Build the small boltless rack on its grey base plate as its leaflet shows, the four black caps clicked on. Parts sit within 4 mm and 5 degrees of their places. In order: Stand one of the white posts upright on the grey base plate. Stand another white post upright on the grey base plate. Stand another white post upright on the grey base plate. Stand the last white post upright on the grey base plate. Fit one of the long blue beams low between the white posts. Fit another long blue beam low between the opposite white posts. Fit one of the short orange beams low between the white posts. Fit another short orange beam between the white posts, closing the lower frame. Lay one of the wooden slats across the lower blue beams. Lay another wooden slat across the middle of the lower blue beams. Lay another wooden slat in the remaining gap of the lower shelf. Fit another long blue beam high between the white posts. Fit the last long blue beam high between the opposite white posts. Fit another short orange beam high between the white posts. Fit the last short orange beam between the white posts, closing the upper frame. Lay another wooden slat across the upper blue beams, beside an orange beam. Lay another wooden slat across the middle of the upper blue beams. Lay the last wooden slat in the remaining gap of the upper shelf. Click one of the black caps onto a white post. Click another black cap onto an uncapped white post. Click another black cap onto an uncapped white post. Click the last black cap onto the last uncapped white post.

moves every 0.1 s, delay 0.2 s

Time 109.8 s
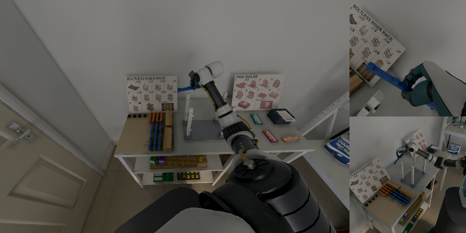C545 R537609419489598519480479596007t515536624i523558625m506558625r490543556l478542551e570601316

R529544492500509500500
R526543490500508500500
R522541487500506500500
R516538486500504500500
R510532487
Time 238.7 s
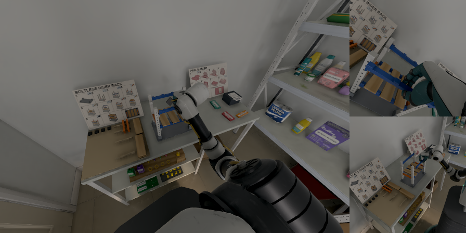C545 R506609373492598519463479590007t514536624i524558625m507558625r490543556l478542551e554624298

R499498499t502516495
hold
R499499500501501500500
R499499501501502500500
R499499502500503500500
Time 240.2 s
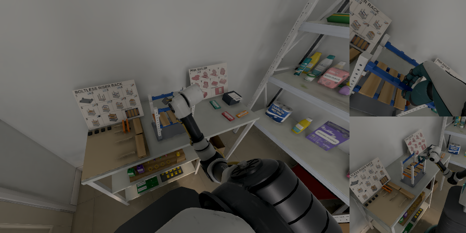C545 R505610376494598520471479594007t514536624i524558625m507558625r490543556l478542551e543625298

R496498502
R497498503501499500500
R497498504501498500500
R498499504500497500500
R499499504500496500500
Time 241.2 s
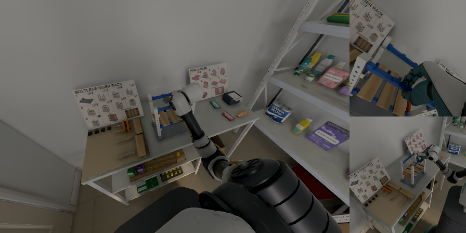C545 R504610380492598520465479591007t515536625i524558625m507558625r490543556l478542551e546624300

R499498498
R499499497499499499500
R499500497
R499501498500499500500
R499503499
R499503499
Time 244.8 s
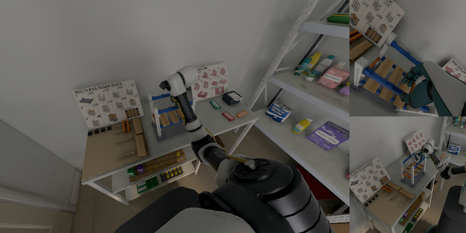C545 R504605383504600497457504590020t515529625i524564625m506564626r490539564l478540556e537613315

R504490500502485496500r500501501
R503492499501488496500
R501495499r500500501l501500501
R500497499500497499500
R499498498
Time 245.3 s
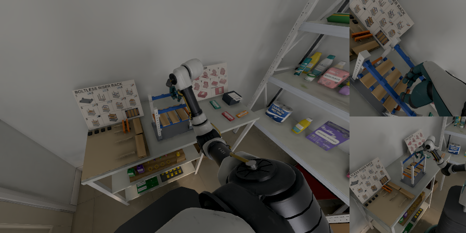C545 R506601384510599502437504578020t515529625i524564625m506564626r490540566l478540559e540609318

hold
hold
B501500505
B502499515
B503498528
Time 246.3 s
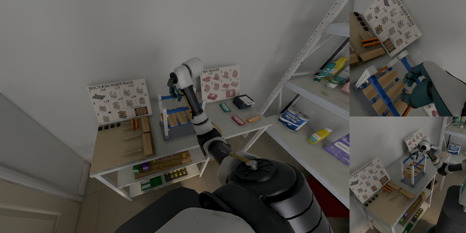C545 R506600384510599502437504577020t515529625i524564625m506564626r490540566l479540559e541609318

B510495580
B510496581
B509496582
B509496578
B509496574
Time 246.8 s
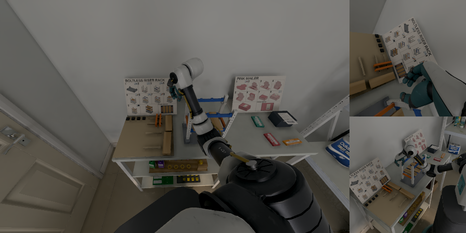C545 R505601384510599502437505577020t515529625i524564625m506564626r490540566l479540559e538609319

B508497565
B506497558
B505497547
B504498535
B503499523
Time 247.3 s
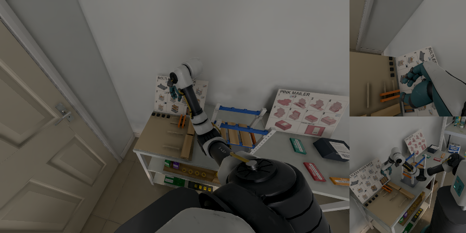C545 R506600384510599502437505577020t515529625i524564625m506564626r490540566l479540559e541609317

hold
hold
hold
hold
hold
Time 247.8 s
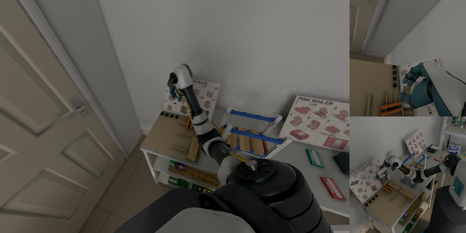C545 R506600384510599502437504577020t515529625i524564625m506564626r490540566l479540559e541609318

hold
hold
hold
hold
R503510505499496498500
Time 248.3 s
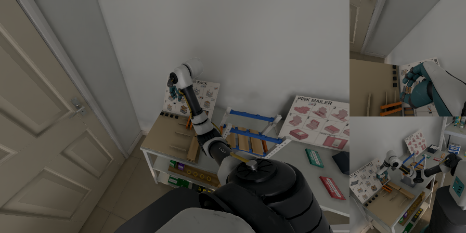C545 R506601384510599502437505577020t515529625i524564625m506564626r490540566l479540559e541609318

R507524512498491496500
R512538519497486494500
R515544521498484494500
R517548521498483494500
R519550520498482495500
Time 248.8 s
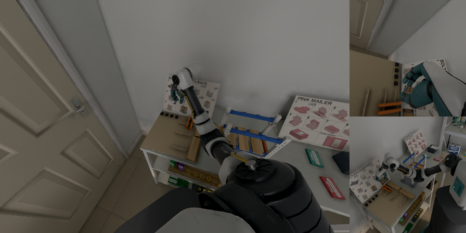C545 R510615392517599501425512564020t515529625i524564625m506564626r490540566l479540559e545610317

R521551518499482496500
R523551517499482496500
R525551514500484497500
R524550511500485498500
R524547507500487499500
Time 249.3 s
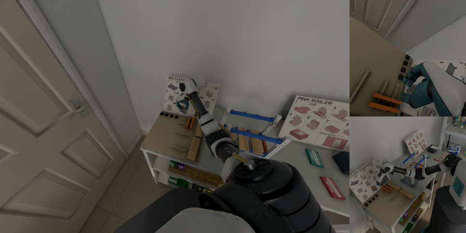C545 R520638400522597504412519543020t515529625i524564625m506564626r490540566l479540559e550609317

R521542504501490500500
R514535501
R507528499501498500500
R502516499
R500505499
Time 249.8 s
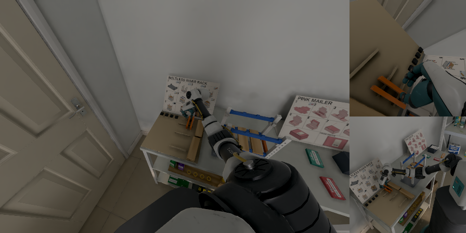C545 R528659403522597507407519530020t515529625i524564625m506564626r490540566l479540559e552609316

hold
hold
hold
R498500498
R497502498500499500500
R496507497
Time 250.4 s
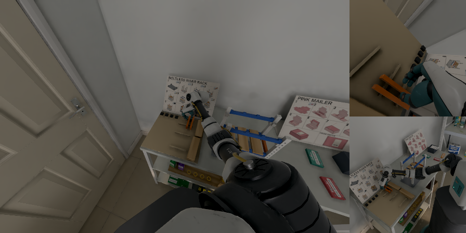C545 R528660403522597507407519530020t515529625i524564625m506564626r490540566l479540559e552610316

R498509498
R499513498
R500513499
R499514498
R499512498t500507500i500495500m500494500
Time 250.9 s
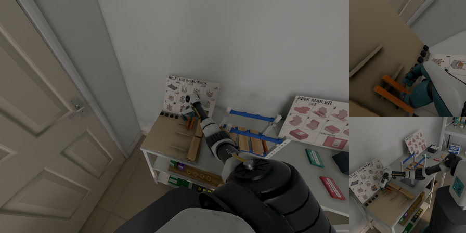C545 R528665402522597507406519529020t515529625i524564625m506564626r490540566l479540559e550610316

R500508498
R500503499t500507500i500495500m500494500
R500500499i500494500m500494500
Rt500506498i499498499m500497499
Rt501513495i499496498m499496497r500500498l500500498
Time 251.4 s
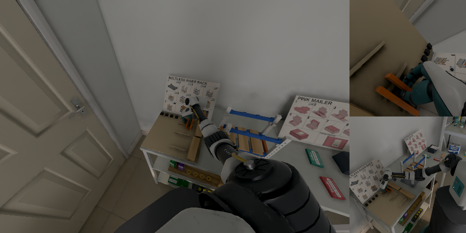C545 R528669403522597507406519529009t515534626i524558626m507558626r490540566l479540559e548611316

Rt502520493i498494497m499494496r500500497
Rt502519493i499493497m499492496r500500497l500500497
R500497498i499492497r500500497
R500488498r500500497l501501498
R499477499m500491496r500500497l501501498
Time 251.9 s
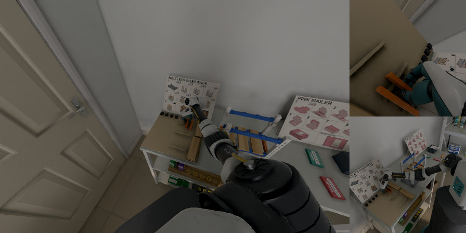C545 R528670402522597507406519529007t515536624i524559625m506558625r490540563l479540556e548611316

R497464501
R495456503499499500500r500500497l500500498
R492449508497496501500
R491444512496493501500r500501497l500500498
R498441514495492503500
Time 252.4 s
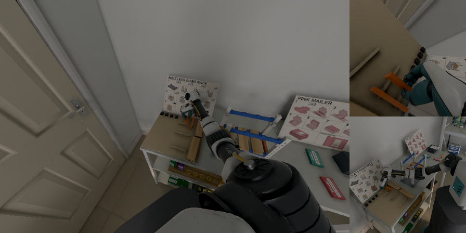C545 R526654404522597506406519527007t515537624i524559625m506558625r491540559l479541553e549607319

R507439512496491505500
R520440507497492507500t502517494r499501499l500501499
R528442501498492509500
R535445496500492509500
R538448493501492510500r500502499
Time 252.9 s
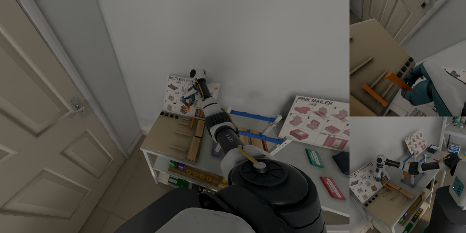C545 R532625409511599503401511512007t515536624i524559625m506558625r490541556l478542551e550591329

R540451489502492510500
R541452486503492511500
R540453483503493510500
R540455481504493510500
R535459481503494509500
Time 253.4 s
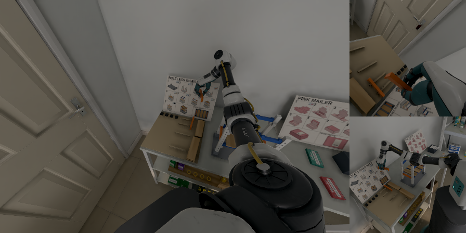C545 R550603404494600508400494499007t515536624i524559625m506558625r490543556l478542551e568580329

R530465482503495507500
R518477487502497504500
hold
hold
hold
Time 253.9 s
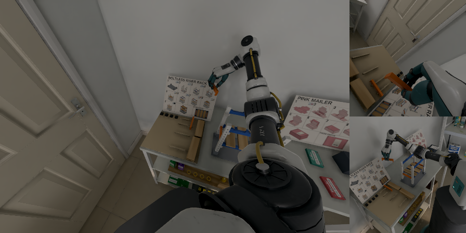C545 R560591400485598511401486493007t515536624i524559625m506558625r490543556l478542551e580572325

hold
R499498498
B500500499
B500500492
B500500480
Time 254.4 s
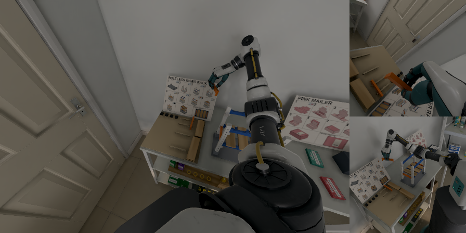C545 R560592400486598511401486493007t515536624i524559625m506558625r490543556l478542551e580572325

B499500464
B499500450
B499499439
B499499430
B499499426
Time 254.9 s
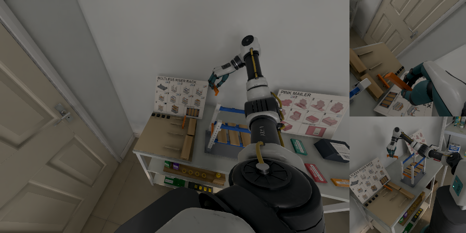C545 R560591400486598511401486493007t515536624i524559625m506558625r490543556l478542551e578572327

B499500423
B499500424
B499500429
B499499438
B499499448
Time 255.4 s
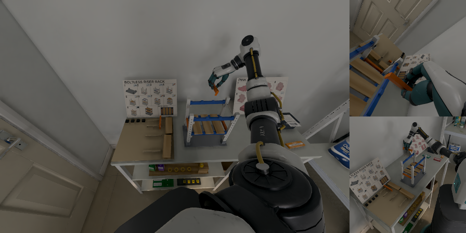C545 R560591400485598511401486493007t515536624i524559625m506558625r490543556l478542551e580573325

B499500461
B500500476
hold
hold
hold
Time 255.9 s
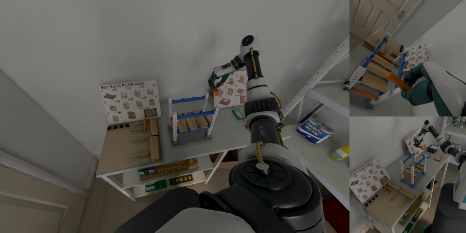C545 R560591400485598511401486493007t515536624i524559625m506558625r490543556l478542551e580573326

hold
hold
hold
R506504491500497501500
R513511485501495503500
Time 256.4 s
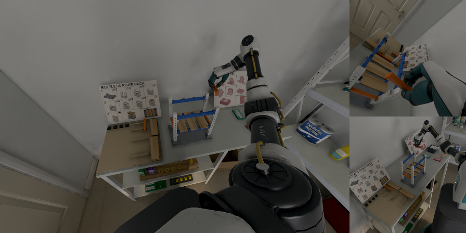C545 R560592400485598511401486493007t515536624i524559625m506558625r490543556l478542551e580572325

R519519480501493504500
R518523478501492505500
R510526480501493504500
R501527483500494503500
R494524489
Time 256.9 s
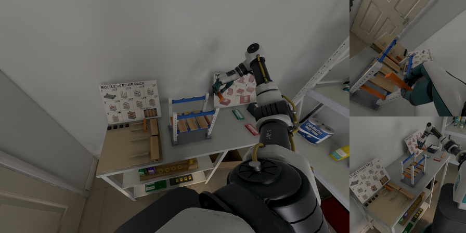C545 R566602392478597510404480482007t515536624i524559625m506558625r490543556l478542551e590573318

R492519493
R493511497
hold
hold
hold
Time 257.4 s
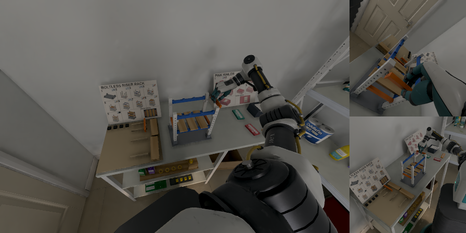C545 R565609390477597509404479480007t515536624i524559625m506558625r490543556l478542551e592575315

hold
R498499498501501500500
R496499498
R495499498502503499500
R494499497501505499500
R495499496501506499500
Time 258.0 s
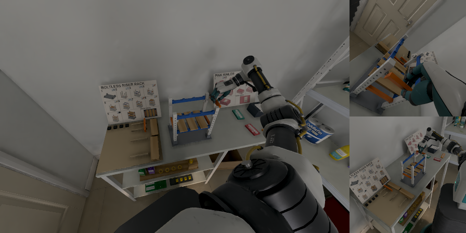C545 R564610390477597511404480481007t515536624i524559625m506558625r490543556l478542551e594574314

R495498496500506500500
R496498496500504501500
R497498495500503501500
R497499494
R497498494
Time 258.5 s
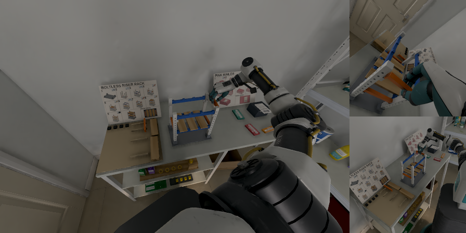C545 R562610389478597512403480489007t515536624i524559625m506558625r490543556l478542551e599569310

R496498495500499500500
R495498497500498500500
R493499497500497500500
R493499498500496500500
R495499498500495500500
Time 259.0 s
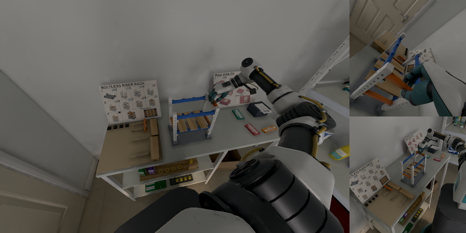C545 R560610388478597512403480487007t515536624i524559625m506558625r490543556l478542551e600568310

R496499499500494500500
R496499499500494500500
R496499499500494500500
R497499499
hold
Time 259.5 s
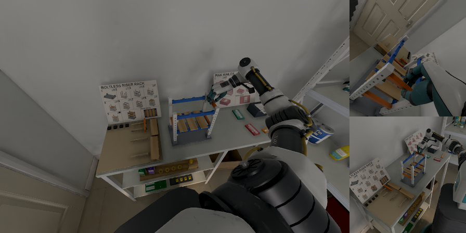C545 R559610388477597510405479478007t515536624i524559625m506558625r490543556l478542551e595574313

hold
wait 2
R499498498
R498500498500500499500
R498501498
R498503498t503516494i498491497m499490495
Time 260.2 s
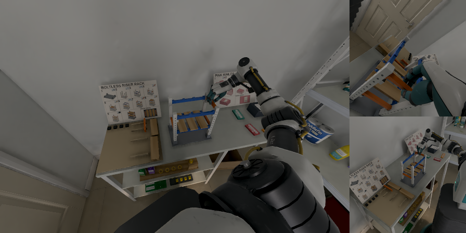C545 R558611388477597510405480477007t515536624i524559625m506558625r490543556l478542551e594575314

R499503498
R501502498
R503500499
R505500499
R504499500500500499500
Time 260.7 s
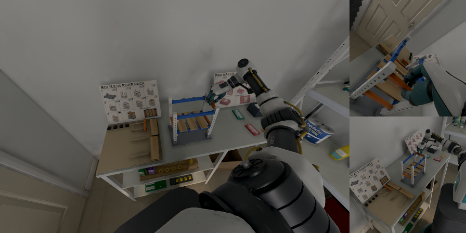C545 R559612388478597510405480477007t516536624i524559625m506558625r490543556l478542551e594576314

R501499499501500494500
R496499498502500490500
R494500496503500488500
R494500497503500490500
R495500497502500492500
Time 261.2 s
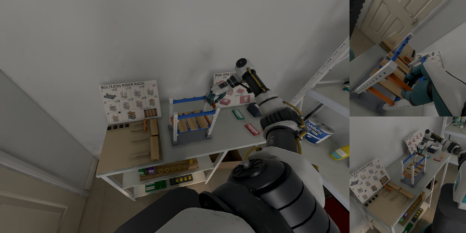C545 R559613388489599512403492477007t516536624i524559625m506558625r490543556l478542551e594576313

R495500498502500493500t501516494m500491496
R494501497502500491500
R494502497502500490500
R495501497501500492500
hold
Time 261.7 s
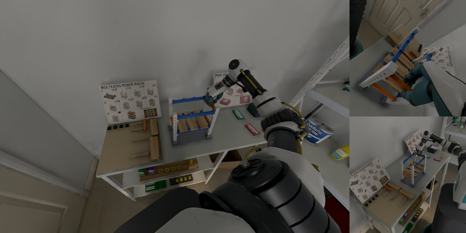C545 R558614388503599515403507476007t515536624i524558625m507558625r490543556l478542551e594577313

hold
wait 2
R500499498t501508498i499496499m499495498
R500499497t499500500i500499500m500499500
Rt500498500i500502500m500502500
R499497498t500496500i500504500m500504500
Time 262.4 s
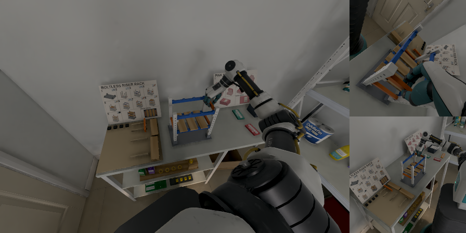C545 R557615388505599515403508477008t515535624i524559625m506558625r490543556l478542551e593578313

R499489498i500505500m500505500
R499480499t500497500i500502500r500499501l500500501
R499472500500502500500i500501500r500498504l500500503
R497470501499506500500l500499503
R495474504498511499500r500499506l501498505
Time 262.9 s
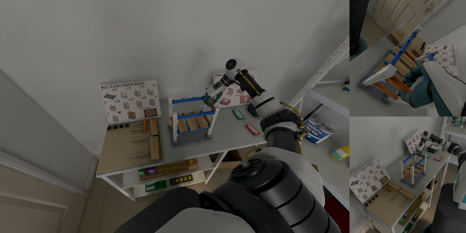C545 R557610388505599515403508477018t515531625i524563625m507563626r490542556l478542552e593576314

R493480506497515498500r500499505
R492486508497518498500r500500504l500500503
R492489509497520499500r500500502l500500502
R491491509497521499500r500500502
R492492508497520499500
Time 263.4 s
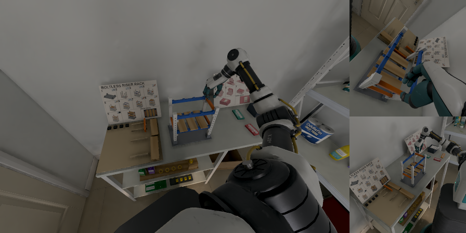C545 R555601390509599510401510497018t515530625i524564625m507564626r490540564l478540558e590577317

R492493508497520499500l500499501
R492494508497520499500
R492495507497521499500
R492495507497520499500
R493494507498520499500
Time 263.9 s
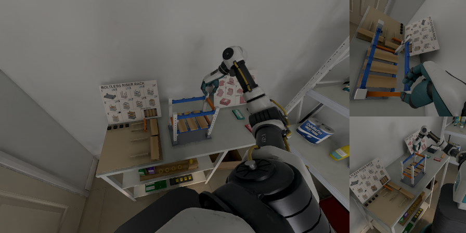C545 R552598395513599500405512530018t515530625i524564625m507564626r490540566l478539559e584581320

R493495506498520500500
R493495506498521500500
R493496505498520500500
R493495505498520500500
R494496505498520500500
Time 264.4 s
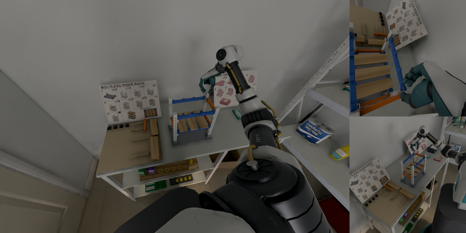C545 R549596398511599491422514561018t515530625i524564625m507564626r490540566l478539559e579584322

R495496505499520500500
R494497504499520500500
R495497503499518500500
R495497502499515501500
R497497501500510500500
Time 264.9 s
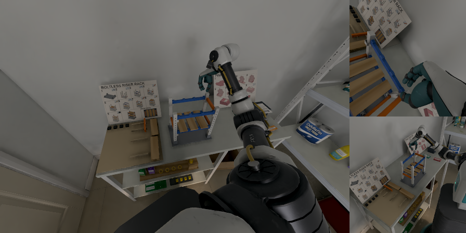C545 R546596401507599485446516582018t515530625i524564625m507564626r490540566l478539559e573587324

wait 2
R500498498
hold
R500498498
hold
B503505500
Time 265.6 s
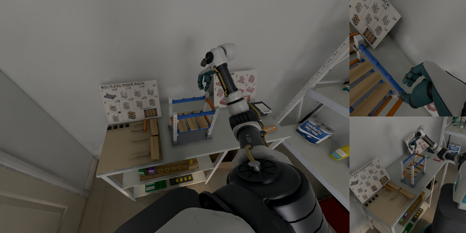C545 R545595401506599485453516587018t515530625i524564625m507564626r490540566l478539559e571588324

B507513500
B513523500
B519532500
B524540500
B528547501
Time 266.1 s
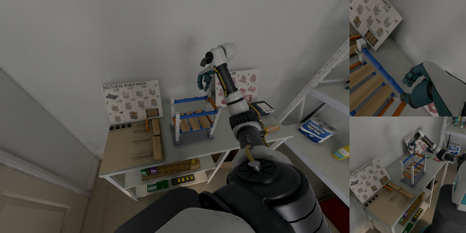C545 R544595401505599485453516587018t515530625i524564625m507564626r490540566l478539559e571588324

B531553501
B533558500
B535561500
B536562500
B536562501
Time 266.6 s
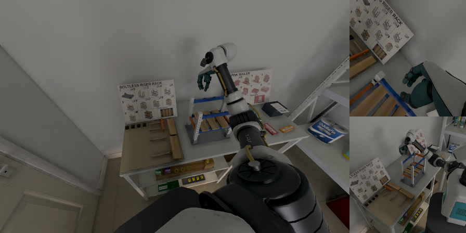C545 R545595401506599485453516587018t515530625i524564625m507564626r490540566l478539559e571588324

B535560501
B533557501
B530552500
B526546500
B522538500
